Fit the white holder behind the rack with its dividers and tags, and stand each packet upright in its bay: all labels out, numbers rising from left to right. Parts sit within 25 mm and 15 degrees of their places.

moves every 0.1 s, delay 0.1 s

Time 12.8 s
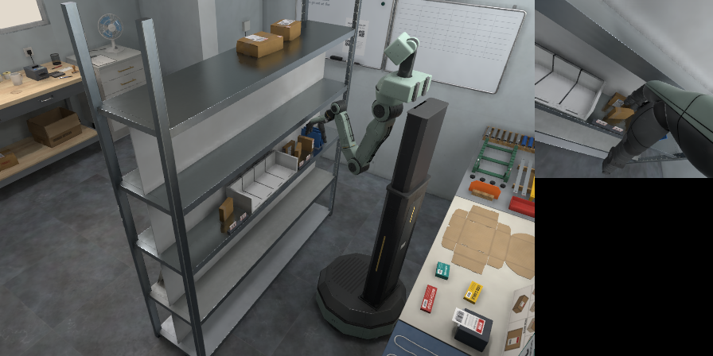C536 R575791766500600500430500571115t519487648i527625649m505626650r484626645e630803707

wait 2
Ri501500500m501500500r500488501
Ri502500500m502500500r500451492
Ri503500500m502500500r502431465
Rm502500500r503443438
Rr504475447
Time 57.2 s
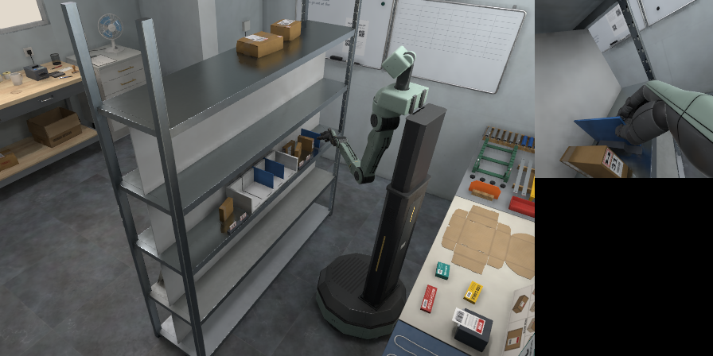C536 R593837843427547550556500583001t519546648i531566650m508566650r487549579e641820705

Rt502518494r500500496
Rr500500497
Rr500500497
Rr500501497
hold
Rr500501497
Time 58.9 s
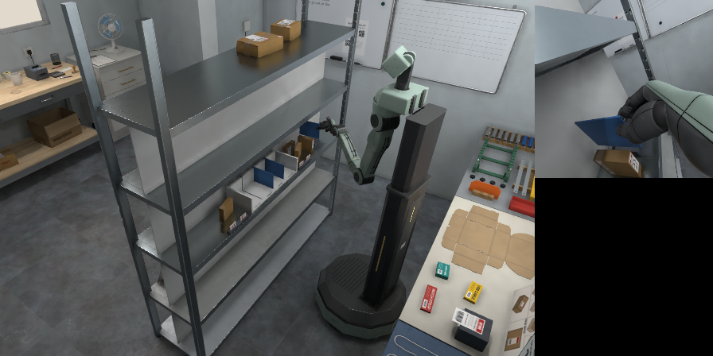C536 R588811832429549550557498582000t519547648i530566650m508566649r487552567e640820702

R472484448501500498500
R471488447500499498500
R470490447
R470492448500498499500
R470494449500498499500
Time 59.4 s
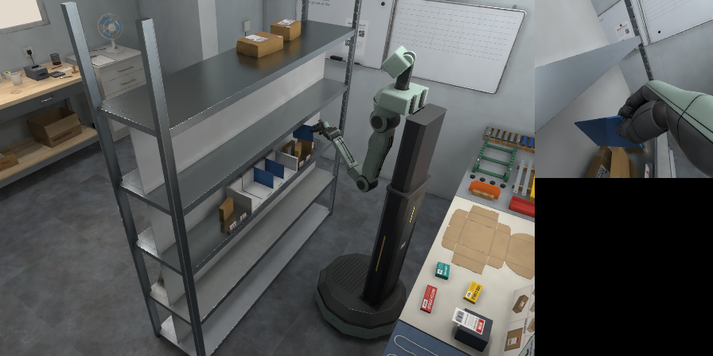C536 R573802803432552552558495581000t519547648i530566650m508566649r487552567e642822690

R469495450499497499500
R468496451499497499500
R467497451499497499500
R466497452499497499500
R466497452500497499500
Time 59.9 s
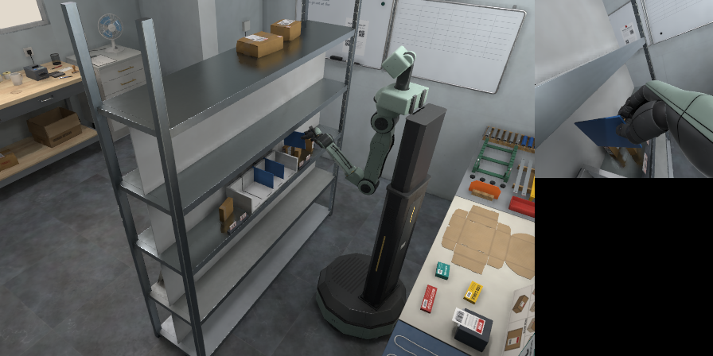C536 R556799776432553550556494583000t519547648i530566650m508566649r487552567e643822686

R466498451
R466498450500498499500
R465497449501498499500
R464499448501499499500
R463500448t501516494m499491496
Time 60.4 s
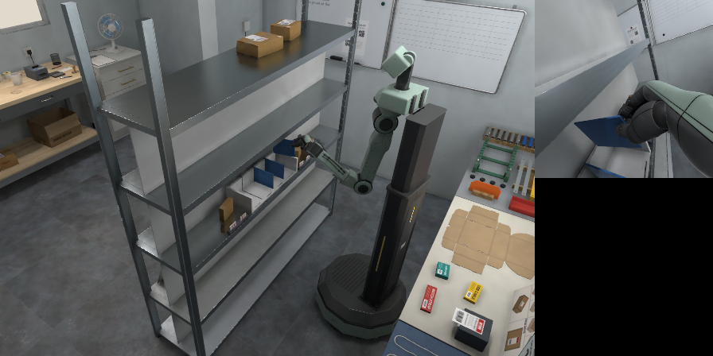C536 R539797749432554549554492584000t519547648i530566650m508566649r487552567e634821685

R463500449501499499500
R462501450501499499500
R462503451501500499500
R461504451
R460506451501499500500
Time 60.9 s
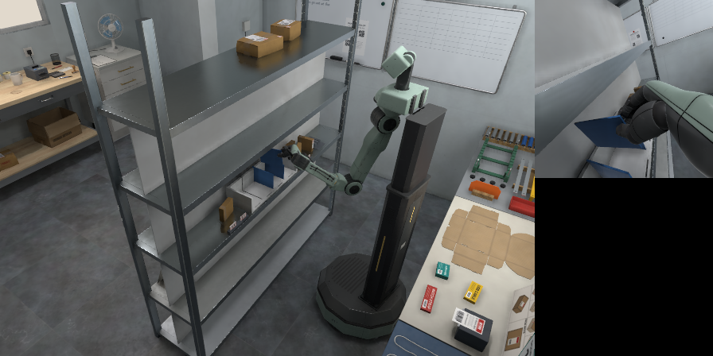C536 R519797721433553552555489583000t519547648i530566650m508566649r487552567e616817678

R460507452501499500500
R461510455501499499500
R463512460501500499500
R470513472
R480513484500499500500
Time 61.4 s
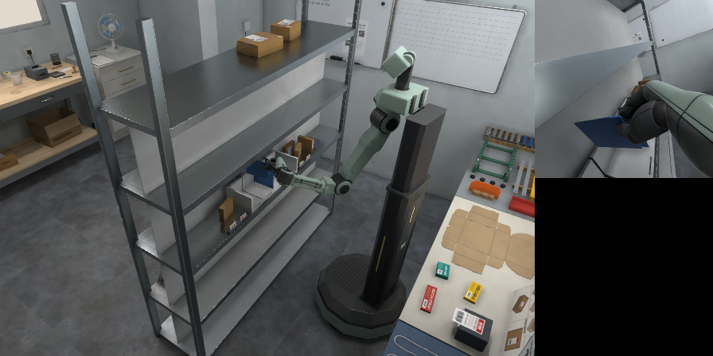C536 R498802697434552554556486582000t519547648i530566650m508566649r487552567e597807666

R490509494
hold
hold
Rt500516494
hold
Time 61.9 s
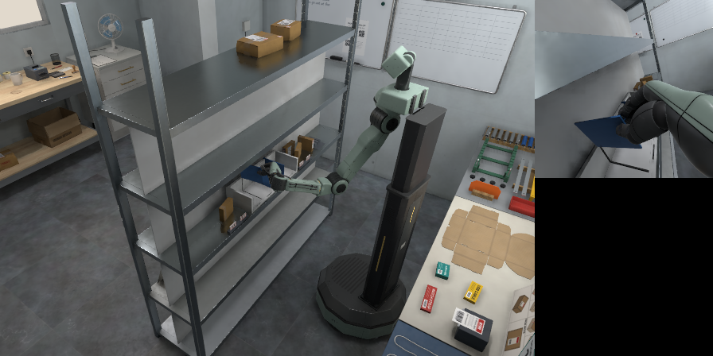C536 R492805692434552554556486582000t519547648i530566650m508566649r487552567e593805664

R500501500502501500500
R499502500503502501500
R499502500504502501500
R499502501504502500500
R499503501503501500500
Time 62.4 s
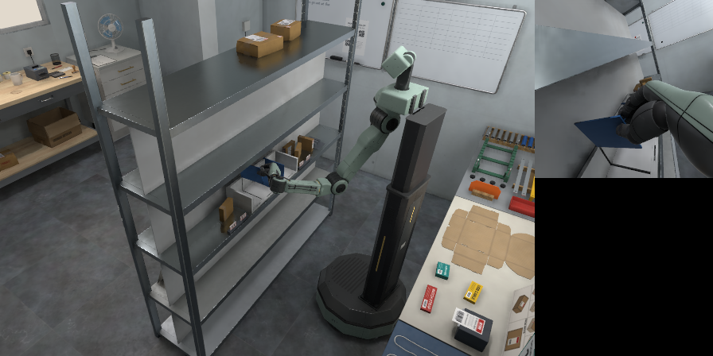C536 R492806693435549557557483580000t519547648i530566650m508566649r487552567e593804664

R499505500
R500505500
R501504500
R500503499
R499501498
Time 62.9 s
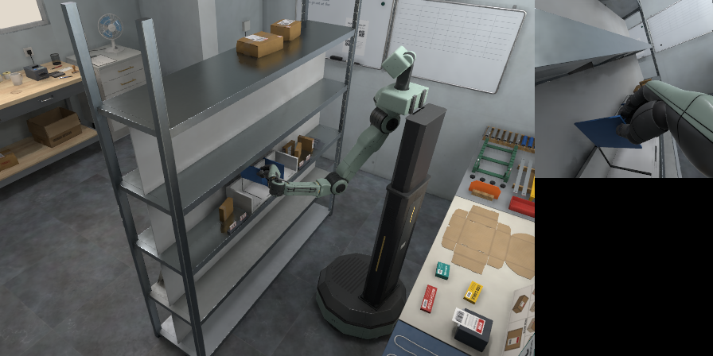C536 R492808693435548559558481579000t519547648i530566650m508566649r487552567e592804664

R498500497
R498500497
R498499497t500515495
R499500498499500501500
R502501502497500503500
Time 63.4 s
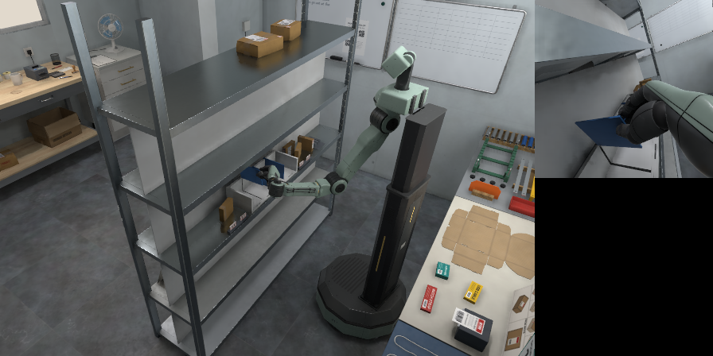C536 R491809691435548559558481579000t519547648i530566650m508566649r487552567e591803663

R505503507494500504500
R507505511493500505500
R507506511493500505500
R504505506496500503500
hold
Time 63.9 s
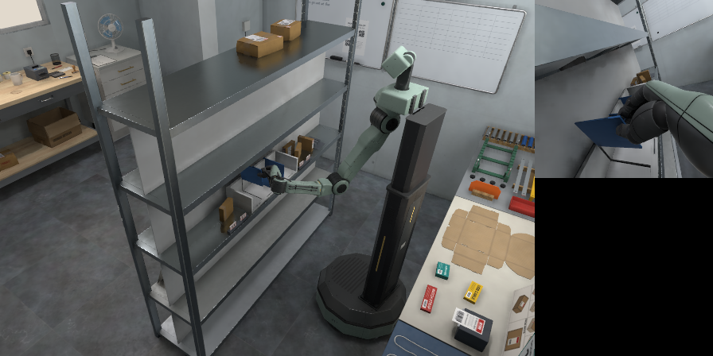C536 R493811695432549554559494580000t519547649i530566650m508565649r487552567e595806666

R500500500
hold
hold
hold
R501507501500500502500
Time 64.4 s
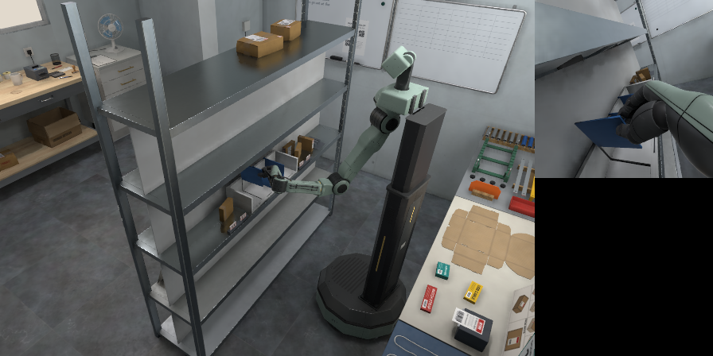C536 R493811695431549554559495580000t519547649i530566650m508565649r487552567e595806666

R501516501500500504500
R501526500501500504500
R501532500502500503500
R501535500
R501533500501499502500
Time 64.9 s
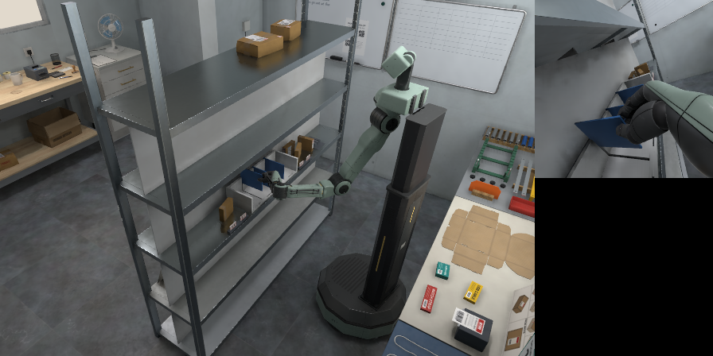C536 R493822696429544555560497580000t519547649i530566650m508565649r487552567e598808667

R501525501
R500517502
R500510501500500500500
R500506500
R499502499
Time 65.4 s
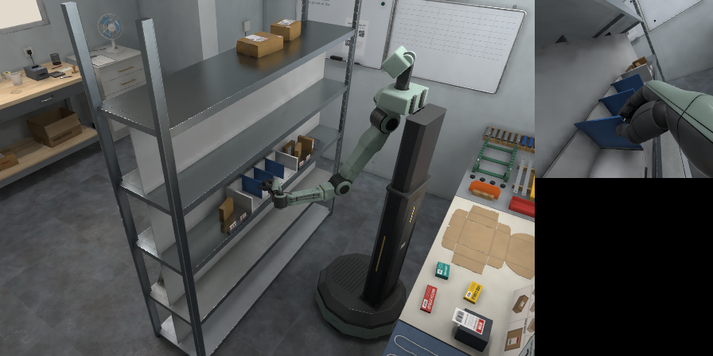C536 R493834696427542555559497581000t519547649i530566650m508565649r487552567e599808667

R498501498
R498501498
R498501498
R499500497
hold
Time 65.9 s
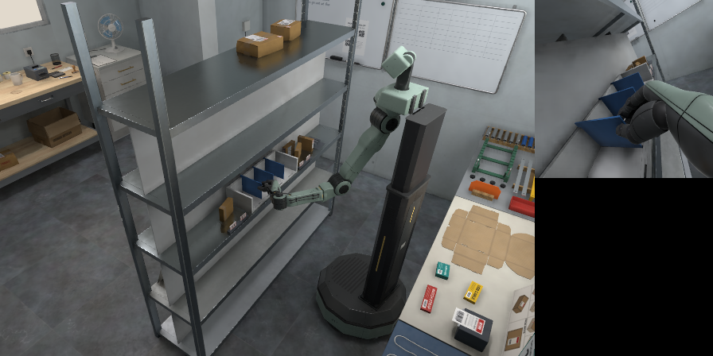C536 R493835695428542555559497581000t519547648i530566650m508566650r487552567e598808667

R499500500t499514495i499491496
R501500502
R502500503
R503501504
R501502502
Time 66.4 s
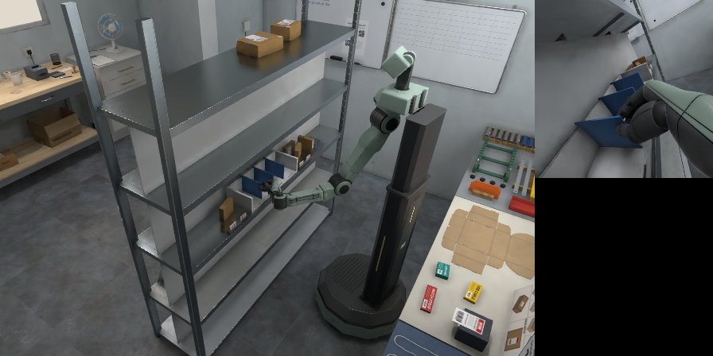C536 R493835696428542555559497581000t519547649i531566650m508565649r487552567e598808667

R500503500
R499503499
R498503499
R499502500
hold
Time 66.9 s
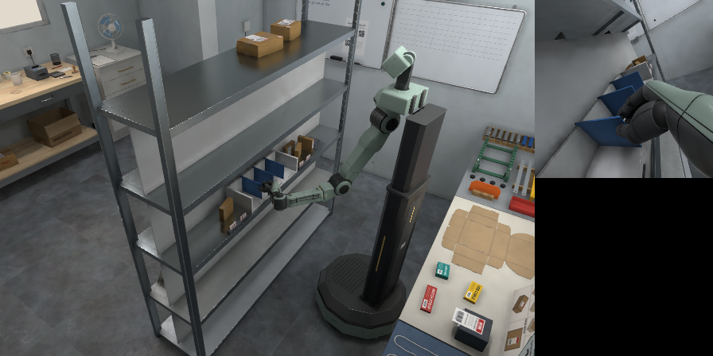C536 R493837696428542555559497581000t518546649i531565649m508565649r487552567e598808667

hold
hold
R500500500499500499500t499512496i499495498m500494497
Rt500504499i500498499m500498499
R500501500500500500500t500499500i500501500m499500500
Rm499500500
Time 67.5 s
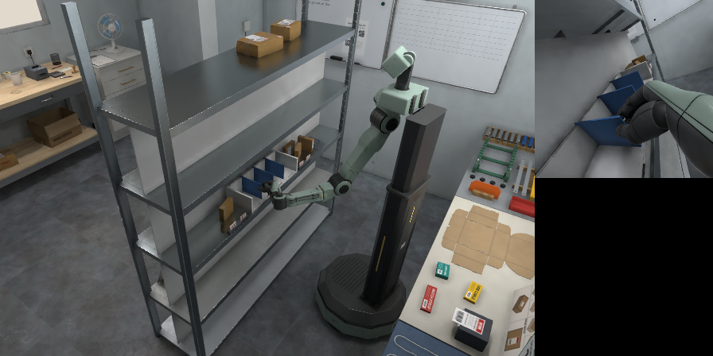C536 R493837696428543554559497581001t519546649i531566649m508566650r487552567e598808667

Rt499499500m500501500
R500500500i500501500
Rt500497500i500503500m500503500
Rt500493500i500506500m500506500r500499503
Rt501495500r500499506
Rm501504500r500499506
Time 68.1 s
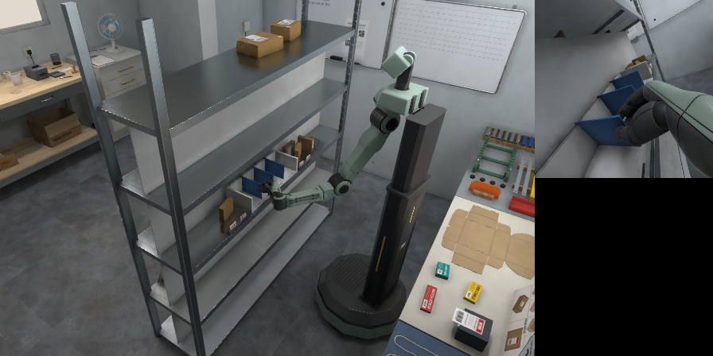C536 R493837696428543554559497581010t518541649i531570649m507570650r487551568e598808667

Rr500499507
Rr500499506
Rr500499505
hold
R502500499r500499501
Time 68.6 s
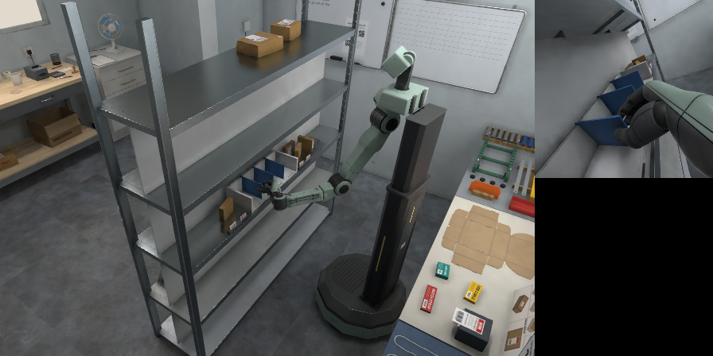C536 R493837696428543554559497581016t519538649i531573650m508574650r487549579e598808667

R510500494
R519499487
R525495483
R526493483
R517495490
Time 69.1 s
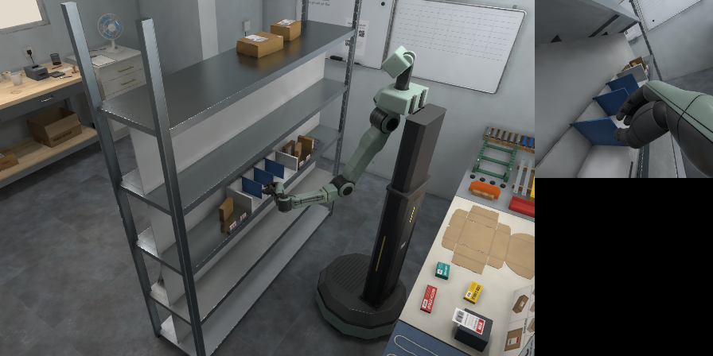C536 R500836691428543554559497581016t519538649i531573650m508574650r487548580e604811666

R505499497
hold
hold
R497495492500496496500i500501500
R494489482501491490500
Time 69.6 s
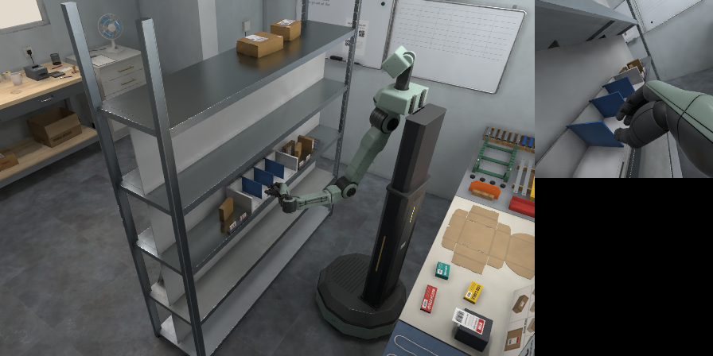C536 R504835688428543554559497581016t519538649i531573650m508574650r487548580e607812666

R490481473501486484500
R486475467501482480500
R485472466501480479500
R485471466501480479500
R485471467501479479500
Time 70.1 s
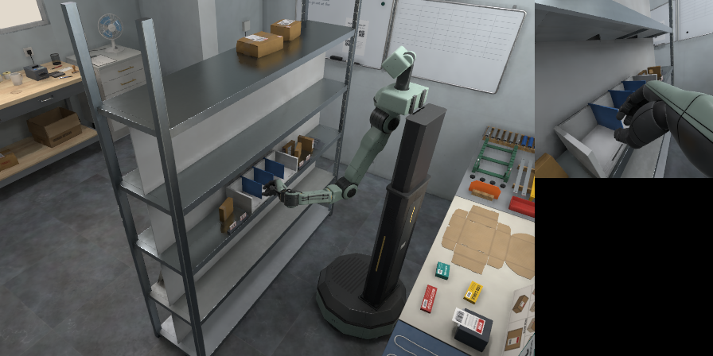C536 R498825672432564535531482593016t519538649i531574650m508574650r487548580e606811662

R484470467501478478500
R484470466502477478500
R484469466502476479500
R484471465502476479500
R484473464502476479500
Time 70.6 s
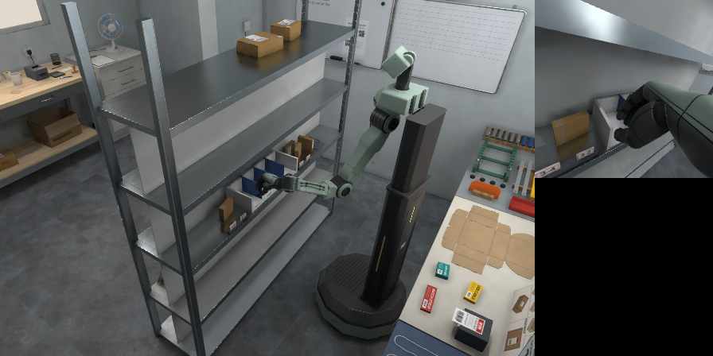C536 R490810653454588513481476595016t519538649i531574650m508574650r487548580e595803655

R484481462502475479500
R483490460503474479500
R484501462503475481500
R487510467502477483500
R491514477501481486500
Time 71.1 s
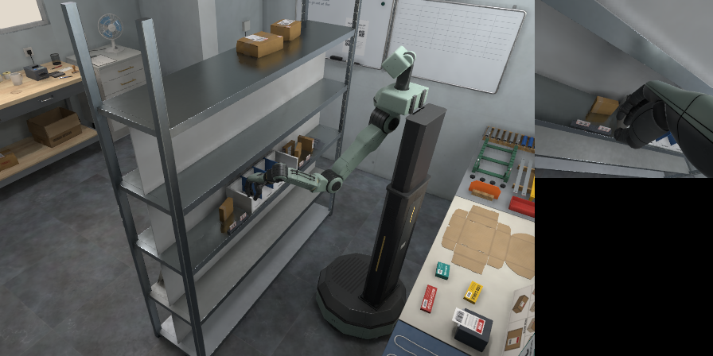C536 R483802631489599505433489573016t519538649i531574650m508574650r487548580e580787646

R495514489500486490500
R498510497500492495500
hold
hold
hold
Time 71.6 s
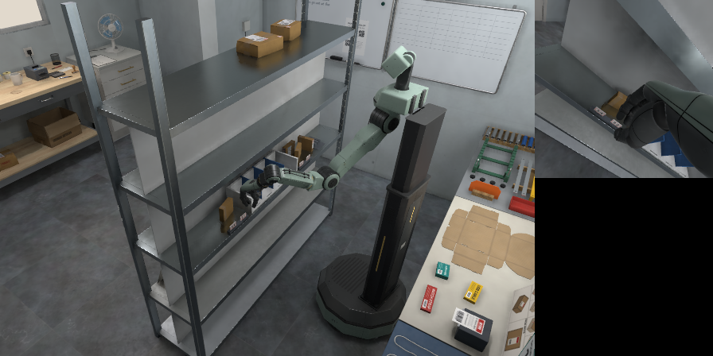C536 R481807624504600507417500556016t519538649i531574650m508574650r487548580e576782645

hold
R500503501
R500509501e500509500
R500516500e500517500
R500521500e500521500
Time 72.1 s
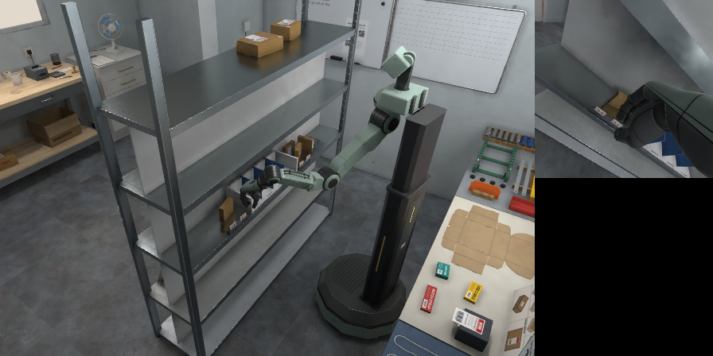C536 R481809625504600506417500556016t519538649i531574650m508574650r487548580e576784646

R500525500e501522501
R501525500e501522501
R501521500e500521500
R500518500e499520500
R500520500e500520500
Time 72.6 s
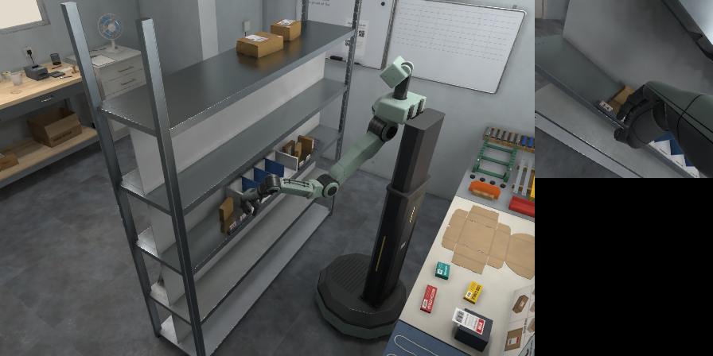C536 R481822624504600506417500556016t519538649i531574650m508574650r487548580e577796646

R500520500e500519500
R500519500e500519500
R500518500e499519500
R500519500e500520500
R500516500e499519500
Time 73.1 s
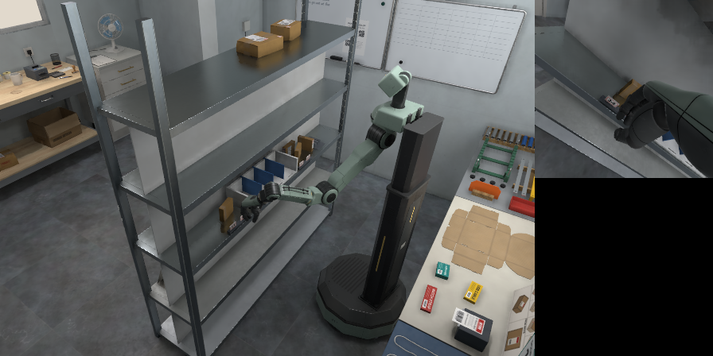C536 R481833624504600506417500556016t519538649i531574650m508574650r487548580e577807646

R500509501e498514500
hold
hold
hold
hold
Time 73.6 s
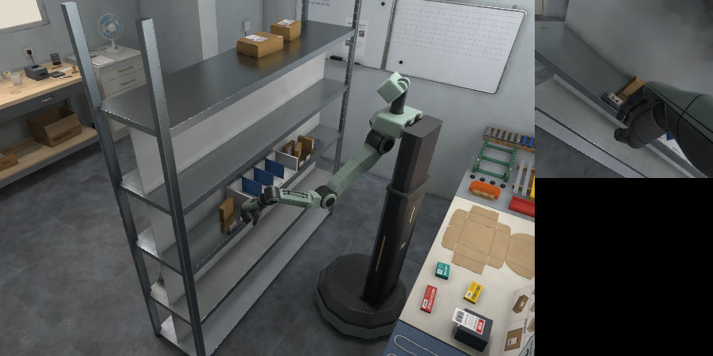C536 R481837625504600506417500556016t519538649i531574650m508574650r487548580e576813646

R493500504
R485499510
R478495516
R473492519
R472495519
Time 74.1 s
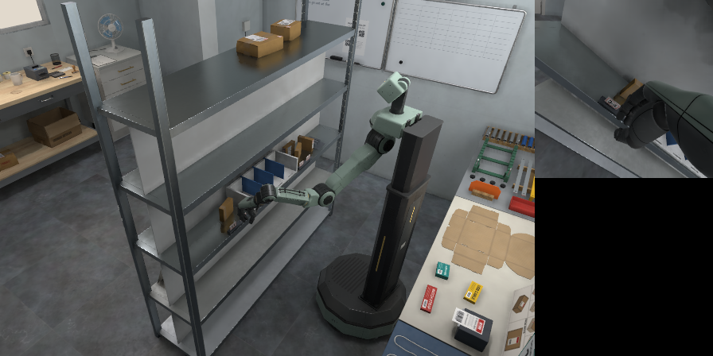C536 R475837629504600506417500556016t519538649i531574650m508574650r487548580e572809647

R474500518
R481505513499500500500
R489508508
R495506504
hold
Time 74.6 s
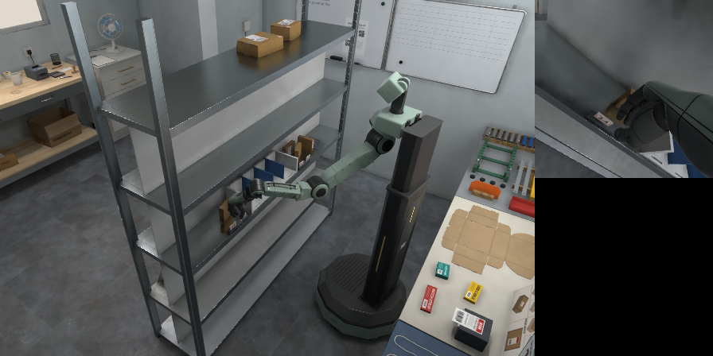C536 R463837637505600505417501556016t519538649i531574650m508574650r487548580e565801651

R500500500500500501500
hold
R500501499
R495504496
R490507493
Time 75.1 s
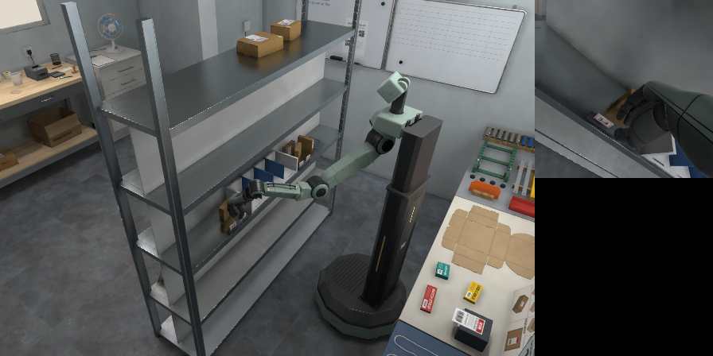C536 R462838637504600505417500556016t519538649i531574650m508574650r487548580e565802651

R487509492500499501500
R487511493
R491514496
R495518499
R497519501
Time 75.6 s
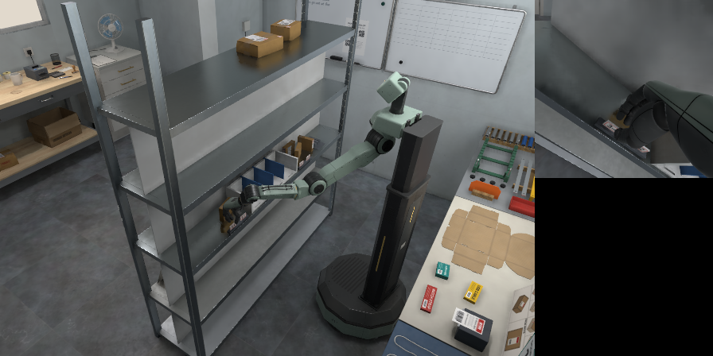C536 R457844633504600506417500556016t519538649i531574650m508574650r487548580e561794649

R498516501
R499509500
hold
R501500500
hold
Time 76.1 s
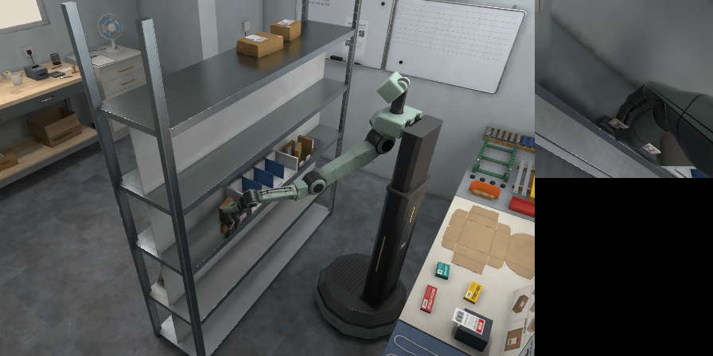C536 R455851633503600506417500556016t519538649i531574650m508574650r487548580e561793649

Rt500503500i500499500m500498500
Rt500506500i500496500m500495500
Rt500506500
Rt500506500i500496500m500495500
Rt500505500i500496500m500495500
